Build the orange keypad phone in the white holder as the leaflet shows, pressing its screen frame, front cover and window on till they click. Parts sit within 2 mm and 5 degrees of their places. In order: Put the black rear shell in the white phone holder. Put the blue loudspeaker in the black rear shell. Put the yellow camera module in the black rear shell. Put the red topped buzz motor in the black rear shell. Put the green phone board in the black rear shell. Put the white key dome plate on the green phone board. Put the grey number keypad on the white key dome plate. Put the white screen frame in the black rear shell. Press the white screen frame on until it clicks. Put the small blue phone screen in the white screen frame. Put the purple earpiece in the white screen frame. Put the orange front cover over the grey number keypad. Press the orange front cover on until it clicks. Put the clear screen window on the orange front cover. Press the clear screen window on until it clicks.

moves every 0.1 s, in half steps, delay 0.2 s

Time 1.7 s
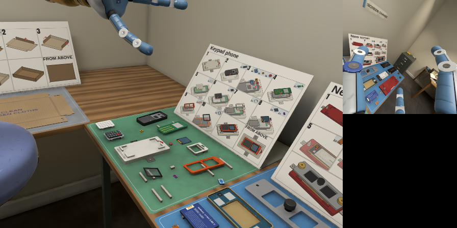C526 R499508379590507458458497409142t500418647i571541647m429541647e391463357

hold
R497502503508500499500t500506500i495497500m505497500
R490508508521500499500t500512500i490494500m510494500
R482514510534500499500t500511500i490494500m510494500
R479516513542500499500t500509499i491495499m509495499
R478518516546502499500t500506500i491495500m509495500
R476520517551504502500t500505500i490495500m510495500
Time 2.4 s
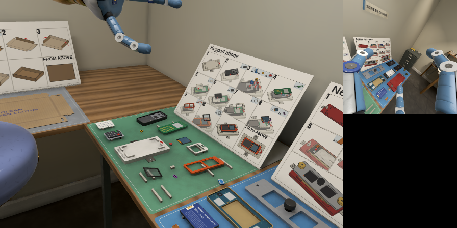C526 R496511381591515460458518411122t500431647i559534647m441534647e390463353

R472522518558508502500t500506500i490494500m510494500
R471522520562510502500t500507500i490494500m510494500
R470524523566512503500t500508500i490494500m510494500
R469526521569514504500t500508500i490494500m510494500e499510465
R469526521571518505500t500508500i491495500m509495500e501510466
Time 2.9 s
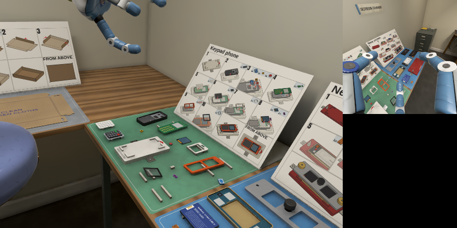C526 R488518387588535468452561437093t500441647i545526647m455526647e388465346

R469526521572522507500t500508500i496498500m504498500e500510468
R469524521573526509500t500509500i497498500m503498500
R469526521573528511500t500510500
R469526521572530514500t500503500i492496499m508496499
R469526521571534516500t500513498i481489495m519489495
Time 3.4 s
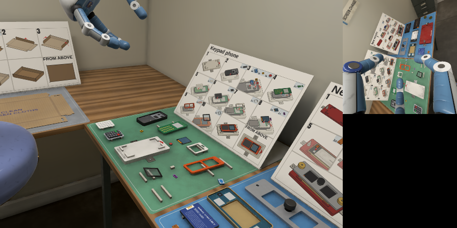C526 R479525393580557481441581499072t500454647i537521647m463521647e387468338

R469524521568536519500t500504499i497498499m503498499e499512477
R469526521566538520500t500501500i506503501m494503501e498512475
R471526520562538521500e497510480
R470526518558538522500
R470524518555538524500
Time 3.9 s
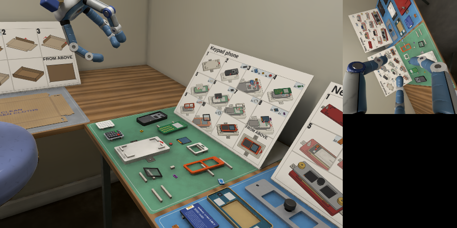C526 R471532399567574497441556559060t500460646i532518646m468518646e386470333

R472524518553538524500
R476522517547536526500
R479518513543534526500
R481516513538532525500
R484514510533530523500
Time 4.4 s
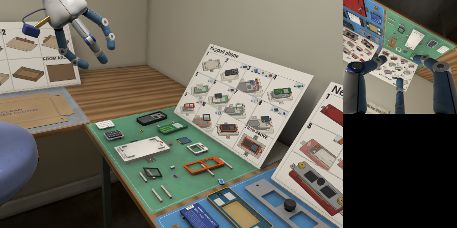C526 R463540404551585516465503594067t500459646i536521647m464521647e383472330

R488512508528526520500e505504490
R488510508523522518500
R493506504515514512500
R496502501
R500500500501500502500
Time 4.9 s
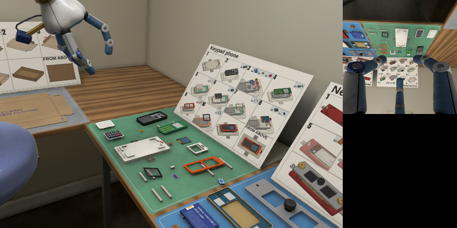C526 R459543407541587526489476597067t500459646i536521647m464521647e383473328

hold
hold
R506510513499500503500
R516526535497498503500
R529540560496498506500
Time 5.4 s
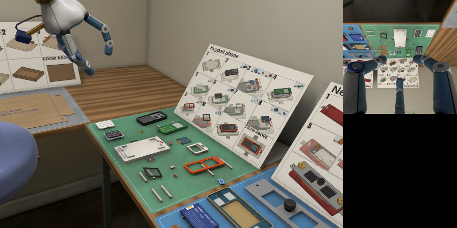C526 R460544408540588526490476597067t500459646i536521647m464521647e384472329

R536550574494498508500
R531546566494498506500
R522532545495498504500
R514520529499498503500
R513518527499498503500
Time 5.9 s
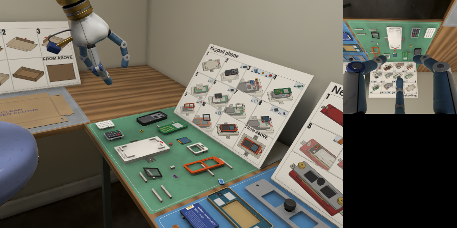C526 R467555423534592521489481598067t500458646i536521647m464521647e395463355

R513520527499498503500e521498544
R514520529499498503500e529500535
R513518525497498505500e531502530
R510516522e528504526
R509516520499498503500e526504521
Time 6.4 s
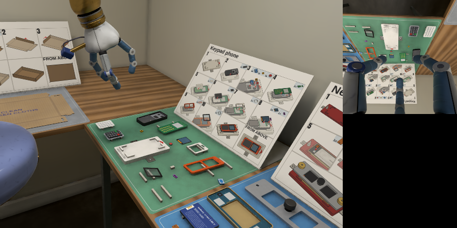C526 R470560430530593520488483598067t500458646i536521647m464521647e402463366

R511514520
R511514520497500503500e535506511
R509516520
R509516520496498501500
R509514520497498503500
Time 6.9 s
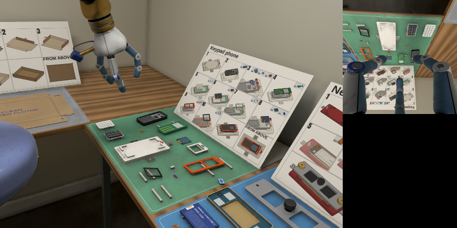C526 R473564436528594519488484598067t500458646i536521647m464521647e411464369

R509514520
R517526538496498506500
R528544564492496509500e621556527
R540560581489496512500e634578547
R542564587489496512500e626594561
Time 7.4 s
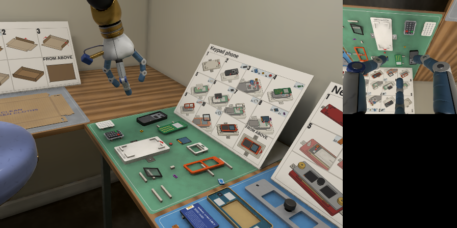C526 R477571446523596515487488598067t500458646i536521647m464521647e431472372

R540562588489494512500e609602566
R542562585491494511500e591612570
R538562582493496511500e569612572
R532556576494496508500e558618565
R528550569496494506500e562652546
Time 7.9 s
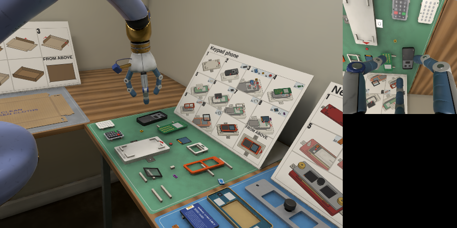C526 R488588468509599506483496599067t500458646i536521647m464521647e459501390

R522548554497496505500e560690526
R519538525e538660512
R512516504502504499500e515582501
hold
R502496499
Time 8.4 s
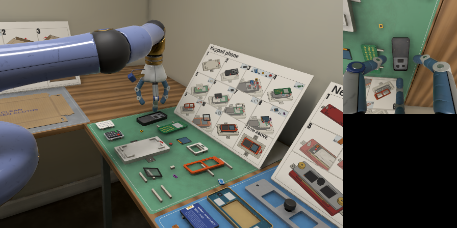C526 R493599479504600503482498598067t500458646i536521647m464521647e471538398

hold
hold
hold
hold
R500500500500484500500
R500502500500468500500
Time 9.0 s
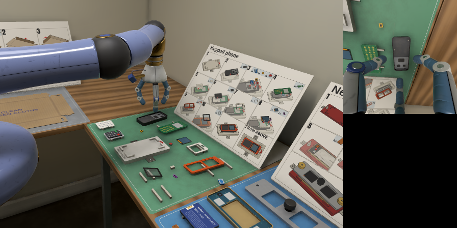C526 R493598479505600503482498598067t500458646i536521647m464521647e471538397

R502502499499458498500
R502502499497454499500
R500502500497448499500
R500502500497448499500
R500502500499466498500
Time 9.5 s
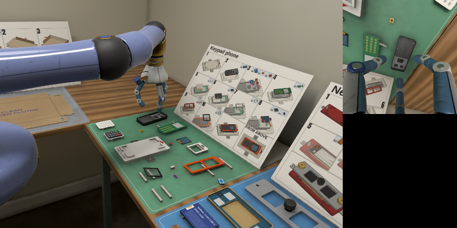C526 R494599479504600503446499584067t500458646i536521647m464521647e471539397

hold
hold
hold
R500500500500484500500e499492498
R502500499498468501500
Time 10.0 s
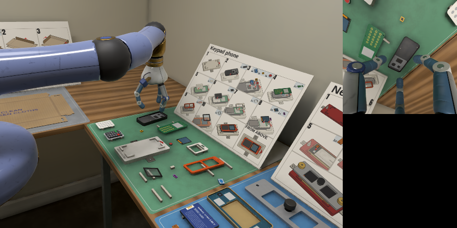C526 R494599479504600504434500575067t500458646i536521647m464521647e471539397

R502502499497458499500
R500502500499452498500
R500502500499446498500
R502502499499456498500
R502502499499478498500
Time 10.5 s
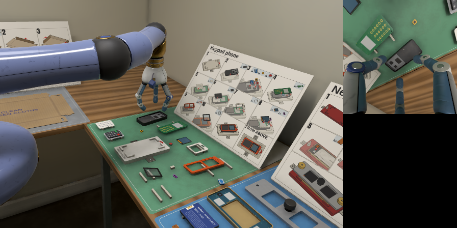C526 R494600479504600504410502544067t500458646i536521647m464521647e471539397

R500500500
hold
hold
R500500500500484500500
R500502500497468499500
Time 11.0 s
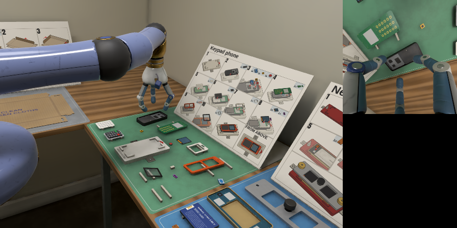C526 R494600479504600504406503534067t500458646i536521647m464521647e471539397

R502502499497458499500
R502502499499450498500
R502502499499442498500
R500502500499452498500
R500500500499476498500
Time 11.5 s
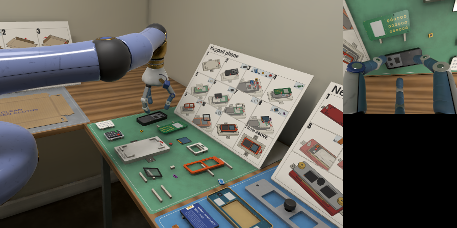C526 R494601479504600504400504500067t500458646i536521647m464521647e471539397

R500500500
hold
hold
R500500500500484500500
R500502500500466500500
R502504499497454499500
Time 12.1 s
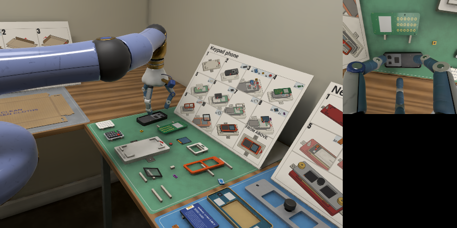C526 R494601479504600504402505482067t500458646i536521647m464521647e471539397

R502504499497452499500
R500502500499468498500
hold
hold
hold
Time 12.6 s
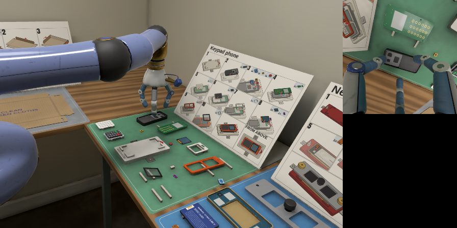C526 R495602479504600504414505450067t500458646i536521647m464521647e471539397

R500498500500498500500e499492503
R499490504503494497500e499482498
R500476513506486492500e498474494
R499460522510476486500e497462492
R495448529515464482500e496444487
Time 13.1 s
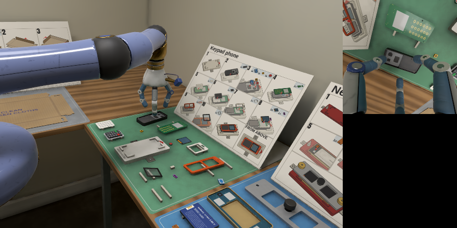C526 R495600480506600506416508447067t500458646i536521647m464521647e471536397

R489436531516454478500e491430480
R482428529516444471500e485418475
R471426527514438468500e477406470
R462426519511432465500e468398467
R456436507509428463500e456392464
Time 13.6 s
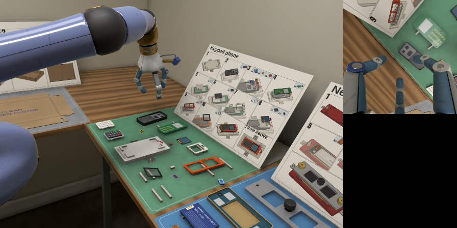C526 R492584489521595524448531420067t500458646i536521647m464521647e467516392

R451448493504428463500e443390462
R448458477500428462500e430392462
R447470463496432463500e418398464
R451480449492436465500e408406466
R458490438490442465500e403416470
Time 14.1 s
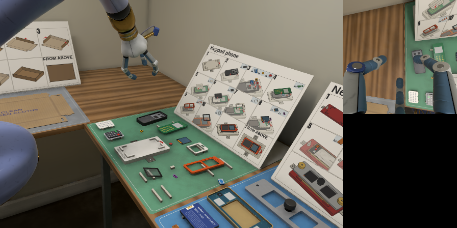C526 R479570488530584544521540411067t500458646i536521647m464521647e450487383

R462494431491448467500e398426473
R468496424492456469500e395438476
R472496425494462470500e399452482
R478494429495468472500e404462486
R481494437494476477500e416474490
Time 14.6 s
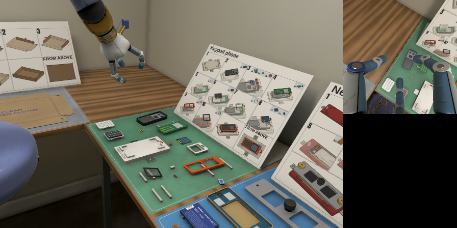C526 R469567470533578554570518431067t500458646i536521647m464521647e421468377

R483496444497480480500e428482493
R487496456499484484500
R492494465499490485500
R494496477499494490500
R496498489
